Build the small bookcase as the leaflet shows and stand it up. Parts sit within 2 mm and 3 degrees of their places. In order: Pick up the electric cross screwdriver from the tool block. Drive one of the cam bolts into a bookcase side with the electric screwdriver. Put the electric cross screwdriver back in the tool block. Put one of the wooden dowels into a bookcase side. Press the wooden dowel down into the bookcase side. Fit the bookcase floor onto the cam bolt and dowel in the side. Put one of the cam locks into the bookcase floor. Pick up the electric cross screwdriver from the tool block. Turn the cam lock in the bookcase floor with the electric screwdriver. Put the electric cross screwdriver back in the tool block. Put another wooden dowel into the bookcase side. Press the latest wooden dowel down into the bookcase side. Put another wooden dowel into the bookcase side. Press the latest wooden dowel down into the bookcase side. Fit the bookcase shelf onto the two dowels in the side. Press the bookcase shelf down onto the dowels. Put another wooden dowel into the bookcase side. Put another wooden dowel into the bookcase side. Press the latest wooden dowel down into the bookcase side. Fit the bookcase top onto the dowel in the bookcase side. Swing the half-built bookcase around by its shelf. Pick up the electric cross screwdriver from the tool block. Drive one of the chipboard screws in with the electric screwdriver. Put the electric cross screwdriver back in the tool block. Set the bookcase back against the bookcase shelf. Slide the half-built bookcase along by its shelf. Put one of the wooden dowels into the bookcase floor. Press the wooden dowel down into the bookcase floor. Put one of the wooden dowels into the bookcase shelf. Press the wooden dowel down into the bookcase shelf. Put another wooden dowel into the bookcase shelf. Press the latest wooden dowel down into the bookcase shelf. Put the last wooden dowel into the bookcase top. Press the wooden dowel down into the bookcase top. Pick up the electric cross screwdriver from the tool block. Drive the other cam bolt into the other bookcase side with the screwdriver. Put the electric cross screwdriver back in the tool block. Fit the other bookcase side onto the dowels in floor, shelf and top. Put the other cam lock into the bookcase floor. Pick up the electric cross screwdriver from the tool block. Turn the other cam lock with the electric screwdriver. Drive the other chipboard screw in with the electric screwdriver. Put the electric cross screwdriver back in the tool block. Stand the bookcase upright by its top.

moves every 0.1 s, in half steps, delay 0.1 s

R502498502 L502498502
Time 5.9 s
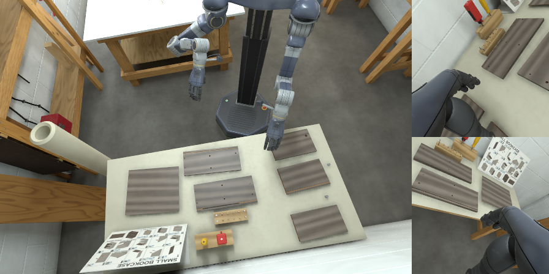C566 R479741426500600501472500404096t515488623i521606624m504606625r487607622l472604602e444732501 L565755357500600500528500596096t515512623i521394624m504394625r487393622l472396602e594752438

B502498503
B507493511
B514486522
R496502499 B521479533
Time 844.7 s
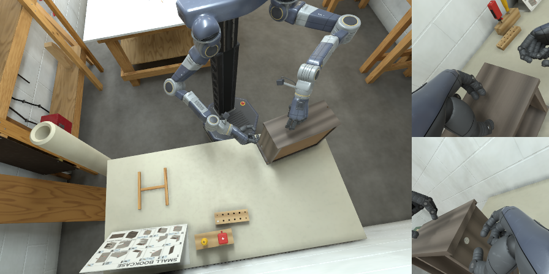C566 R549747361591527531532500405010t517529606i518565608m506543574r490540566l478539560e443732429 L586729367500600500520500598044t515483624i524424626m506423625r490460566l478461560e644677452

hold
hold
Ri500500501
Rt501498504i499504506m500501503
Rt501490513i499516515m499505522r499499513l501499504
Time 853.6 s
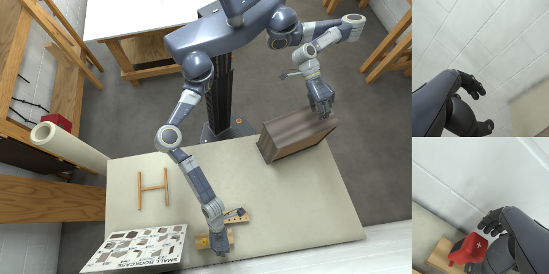C566 R503756240501600501514501401062t515508625i521585625m504585625r487587622l473584610e456677326 L603695358527586456481549585044t515483624i524424626m506423625r490460566l478461560e648674450

R498566502e521536493
R498560502e520536495
R501550504e516534498
R501528504
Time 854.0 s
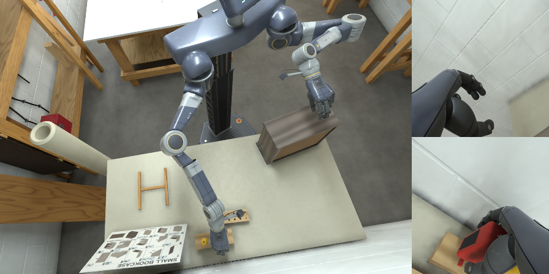C566 R502770240501600501513501401062t515508625i521585625m504585625r487587622l473584610e459685325 L603695358526586456481549585044t515483624i524424626m506423625r490460566l478461560e648674450

hold
hold
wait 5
Rt500504500i500495500m500495500r500496500l499502499
Rl499502499
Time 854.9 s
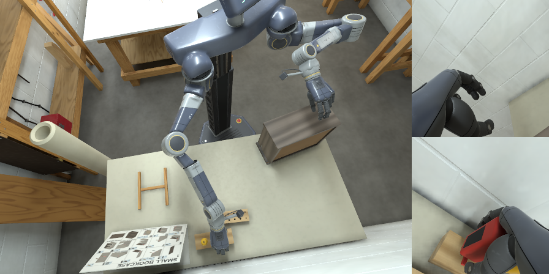C566 R502771240501600500513500401062t515509625i521585625m504585625r487586622l473584611e459685325 L603695358527586456481549585044t515483624i524424626m506423625r490460566l478461560e648674450

Rt500504500i500495500m500495500r500495500l499502499
Rt500504500i500495500m500495500r500495500l499503498
Rt500504500i500495500m500495500r500495500l499503498
Rt500504500i500495500m500495500r500495500l499505498
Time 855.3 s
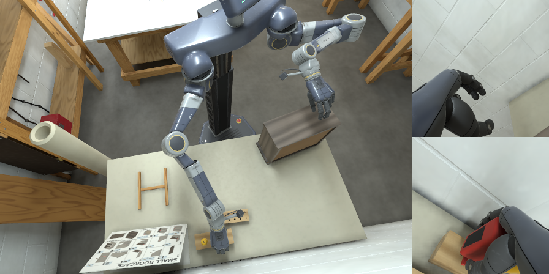C566 R502771240501600500513500401050t515513625i521578625m504578626r488580622l473583611e459685325 L603695358527586456481549585044t515483624i524424626m506423625r490460566l478461560e648674450

Rt500498500i500495500m500495500r500494500l499508498
Ri500495500m500495500r500494500
Rt500501500i500499500m500499500r500493500
R498498502t501524495i500491498m500495498l500501500
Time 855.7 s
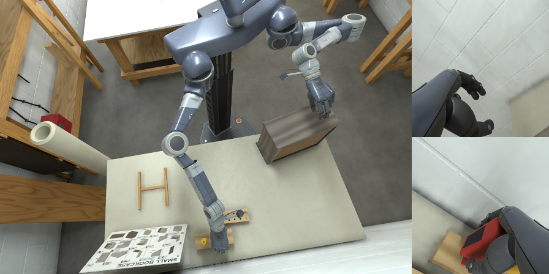C566 R502771240501600500513500401046t515513625i521574626m504574626r488573622l472589609e459685325 L603695358527586456481549585044t515483624i524424626m506423625r490460566l478461560e648674450

Rt504545485i499480494m500490496l500498500
Rt506551476i499471490m500484494r500498499l500497501
Rt505547478i499471490r501490497l500497501
Rt506549476i500468489m501481494r501489497
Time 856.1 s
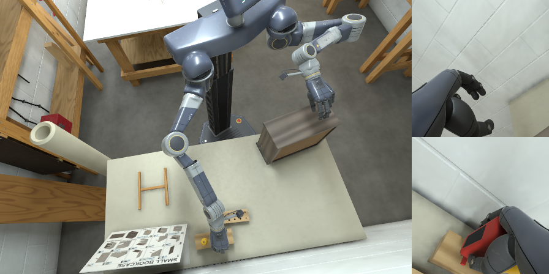C566 R502771240501600500513500401036t516523624i520573625m504573625r487570622l472588610e459686325 L603695358527586456481549585044t515483624i524424626m506423625r490460566l478461560e648674450

Rr501490497l500499500
Rt505549475i499468488l500501500
hold
Rm499480493r500497500l501500500
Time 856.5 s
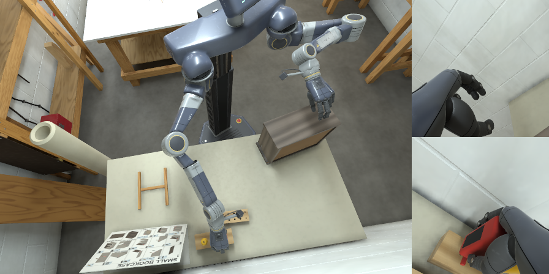C566 R502771240500600500513500401035t516522624i526572625m505573626r488564620l472587610e459686325 L603695358527586456481549585044t515483624i524424626m506423625r490460566l478461560e648674450

R503498504
hold
R503498504
hold
Rt507550474i494468487
hold
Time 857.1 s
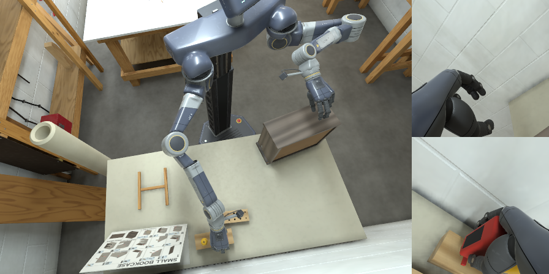C566 R502771240500600500513500401035t515522624i526572625m505573626r487563621l473586610e459685325 L603695358527586456481549585044t515483624i524424626m506423625r490460566l478461560e648674450

R501494504 L499502504
R501474504t506547477i501469489m501481493r501503501l500501500 L493516507506506503500
R500452502t503540483i502472491m501483494r502506502 L483534510515514504500
R500436502t503543481i502471491 L478548517521518507500
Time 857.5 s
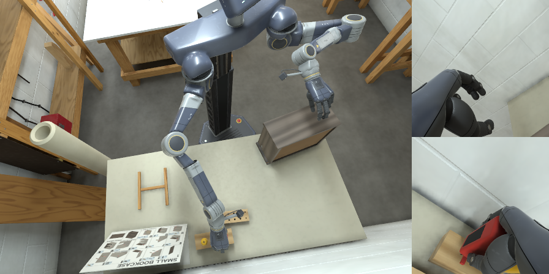C566 R503768240501600501513501401035t517523624i519573625m504573625r486562620l472587610e458683326 L602697358524588459483546587044t515483624i524424626m506423625r490460566l478461560e648676451

R501432504t504547477i501468489m501481493 L474558520523520509500
R501434504t504549474i500466487m501480492r501504501e494464501 L474560520525522509500e501512510
R501444508t504549475r501502501e494466501 L472562518525524509500e501508506
R504464528509504495500i497467487r501499500e489476506 L472562516525524509500e498510498
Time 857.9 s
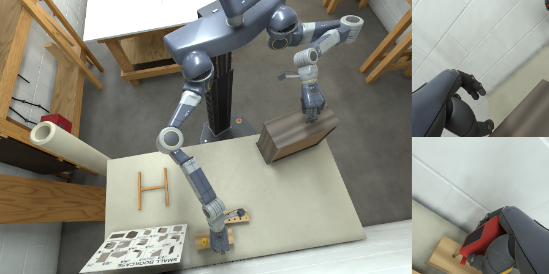C566 R503755240500600500513500401035t516523624i522573626m505573626r487564621l472587610e455675326 L596710362514595473496528596044t515483624i524424626m506423625r490460566l478461560e648679453

R507484550519508489500e483486508 L472562516525522509500e499514492
R511494567524512485500r501502500e477490511 L470562518525522509500e501512490
R512494577526514482500e473494512 L472560518525522509500
R513494579528514482500e474492514 L476550515521518507500
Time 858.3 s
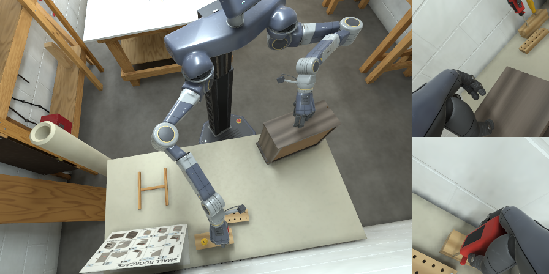C566 R505752251510599514507513401035t516523624i520573625m505573626r487564621l472587610e449672329 L589725365504599490512509599044t515483624i524424626m506423625r490460566l478461560e648681451

R510496575530516482500r501500500 L481536511515514506500
R512496573530518482500 L491520507
R512496571528520484500 L499506504502502502500
R511496569528520484500
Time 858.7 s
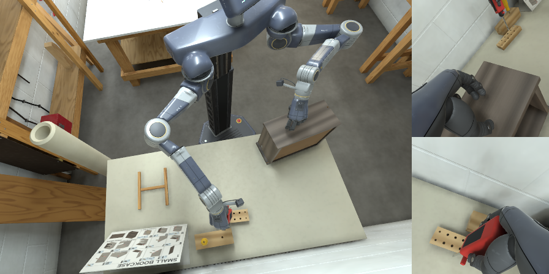C566 R508751268526591532498534406035t516523624i519573625m504573626r487563621l472587610e443671333 L586732367500600500520500598044t515483624i524424626m506423625r490460566l478461560e648683449

R509496567528520484500
R509498565528520486500e482504513
R508498563528520486500e485504510
R508498561529520488500e485508510
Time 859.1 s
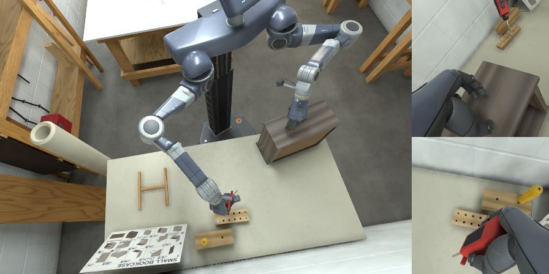C566 R511751283542579545489554416035t516523624i519573625m504573626r487563621l472587610e438672336 L586731367500600500520500598044t515483624i524424626m506423625r490460566l478461560e648683449

R508498561529520488500e483506512
R510498559529522488500
R508498557529522490500
R508498557529520490500t504548475
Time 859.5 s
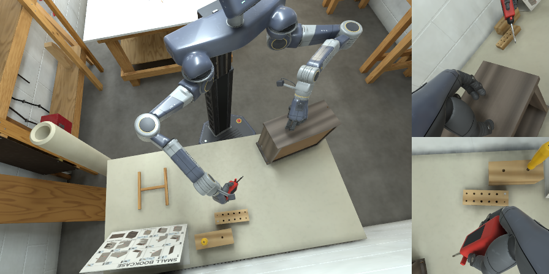C566 R514751296557564552482572433035t516523624i519573625m504573626r487563621l472587610e434674339 L586731367500600500520500598044t515483624i524424626m506423625r490460566l478461560e648683449

R508498559529520492500
R508500557529522492500
R508500557529522494500e487508512
R507500556531520494500e491506509
